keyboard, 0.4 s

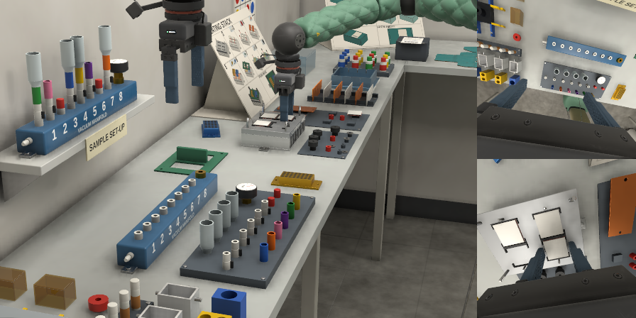R 133 619 2087, 0 100 0, 30 0 95, 47. L -91 349 1339, 0 100 0, 31 0 95, 110. Base. Camera 678, 0 34 94, 100 0 0

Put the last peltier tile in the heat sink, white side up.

R> d10 r35 w9 z3
